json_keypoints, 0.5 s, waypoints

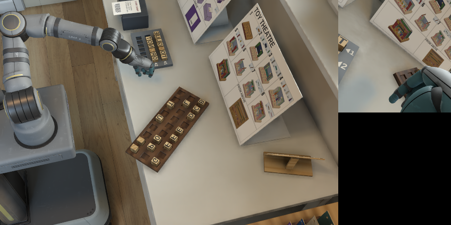R 479 126 61, 3 -1 -100, 92 -38 3, 14, tips 12 20 104, 13 59 106, 6 36 62. Base. Camera 290 -796 1255, 16 52 -84, 97 -26 3
{"arm": {"points": [474.6, 126.5, 181.2, 462.7, 132.2, 60.6, 494.4, 119.1, 61.8], "thumb": [12.4, 20.3, 104.2], "index": [12.7, 58.6, 105.6], "middle": [5.7, 36.1, 62.1]}, "base": [0.0, 0.0, 0.000]}

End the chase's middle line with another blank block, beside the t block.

{"arm": {"points": [428.5, -15.9, 181.2, 416.7, -6.4, 60.9, 444.3, -27.1, 61.5], "thumb": [12.4, 20.1, 104.2], "index": [12.7, 57.8, 105.6], "middle": [5.7, 36.2, 61.7]}, "base": [0.1, -0.2, 0.001]}
